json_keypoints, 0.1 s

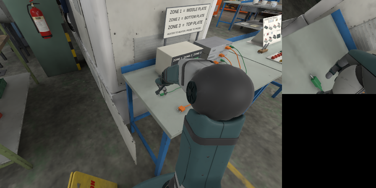R 570 -141 55, 5 -35 -94, 98 18 -1, 20, tips 15 22 125, 15 71 126, 6 43 74. Base. Head -15 42. Camera 20 151 575, 72 -19 -67, -26 -97 0
{"arm": {"points": [564.0, -99.4, 167.3, 550.5, -145.0, 55.3, 590.0, -137.6, 54.8], "thumb": [15.3, 21.9, 124.9], "index": [15.5, 71.0, 125.7], "middle": [6.5, 43.3, 74.1]}, "base": [0.0, 0.0, 0.000], "head": [-0.263, 0.733]}

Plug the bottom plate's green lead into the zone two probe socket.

{"arm": {"points": [576.7, -100.6, 147.8, 567.7, -149.1, 37.1, 601.0, -141.8, 36.5], "thumb": [15.3, 28.3, 122.9], "index": [15.9, 64.6, 123.7], "middle": [6.5, 43.7, 73.6]}, "base": [0.1, 0.0, 0.001], "head": [-0.262, 0.730]}
